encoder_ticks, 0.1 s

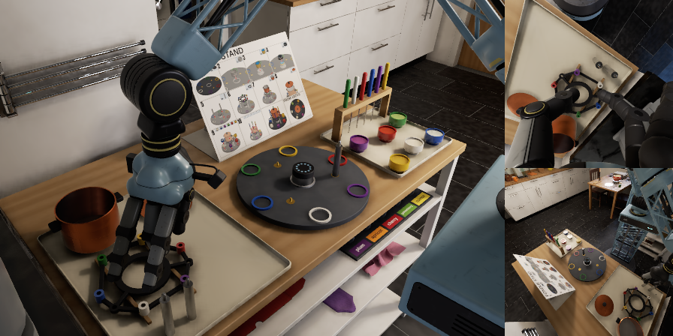R joints 13 48 58 116 -54 47 -37, 558 309 185, -1 4 -100, -40 92 4, 32, tips 0 -29 176, 30 124 157, 0 26 178, -30 125 157. Torso joints 644. Camera 71 637 727, 55 -61 -57, -74 -67 0
2195,2589,2703,3368,1437,2583,1622,32,0,-29,176,30,124,157,0,26,178,-30,125,157,644

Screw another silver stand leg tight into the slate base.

2157,2610,2730,3371,1414,2604,1525,32,0,-29,176,30,124,157,0,27,178,-30,124,158,643
